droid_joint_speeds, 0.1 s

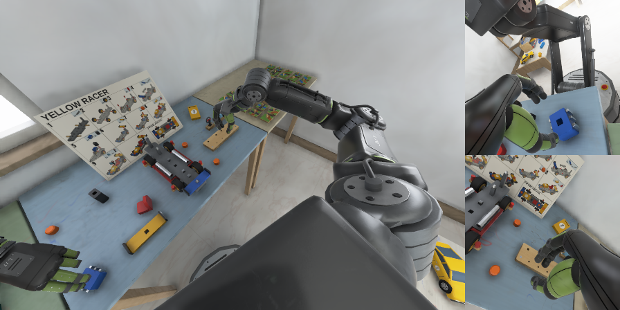R joints 56 63 -48 117 63 -73 30, 481 -250 184, 1 1 -100, 95 31 1, 21, tips 15 29 125, 24 65 125, 7 65 125, -9 40 66, -21 39 60. L joints 76 71 -95 101 127 -88 -111, 301 301 85, -12 -12 -98, 69 71 -17, 59, tips 15 -10 124, 24 -84 126, 6 -84 125, -10 -40 66, -22 -39 59. Torso joints 360. Base. Camera 86 -40 582, 53 -33 -78, -53 -85 0

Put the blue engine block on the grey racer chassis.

[0.01, 0.00, 0.00, 0.00, 0.01, -0.01, 0.00, 0.78, 0.000, 0.000, 0.000, 0.000, 0.000, 0.000, 0.000, 0.000, 0.000, 0.000, 0.000, 0.000, 0.000, 0.000, 0.000, 0.15, -0.05, -0.33, -0.03, 0.01, 0.13, -0.14, 0.38, 0.000, 0.000, 0.000, 0.000, 0.000, 0.000, 0.000, 0.000, 0.000, 0.000, 0.000, 0.000, 0.000, 0.000, 0.000, -0.003, 0.000, 0.000, 0.00]
